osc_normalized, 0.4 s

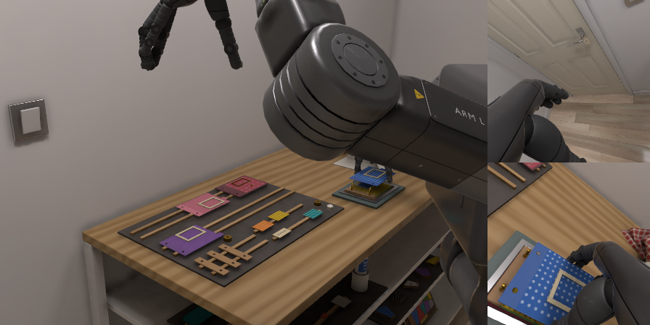R 61 -719 58, 2 7 -100, 81 -58 -2, 91, tips 15 -9 124, 24 98 125, 6 97 125, -10 42 58, -22 41 53. L 465 81 531, 0 0 -100, -100 0 0, 96, tips 15 12 123, 21 -106 124, 4 -106 125, -13 -107 122, -28 -104 102. Base. Camera 331 787 646, 8 -93 -35, -100 -9 0

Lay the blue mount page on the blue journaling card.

[0.027, 0.026, -0.014, 0.000, 0.000, 0.000, -0.59, 0.000, 0.000, 0.000, 0.000, 0.000, 0.000, 0.000, 0.000, 0.000, 0.000, 0.000, 0.000, 0.000, 0.000, 0.000, 0.000, 0.000, 0.000, 0.000, 0.000, 0.000, -1.00, 0.000, 0.000, 0.000, 0.000, 0.000, 0.000, 0.000, 0.000, 0.000, 0.000, 0.000, 0.000, 0.000, 0.000, 0.000, 0.000, 0.000, 0.000]
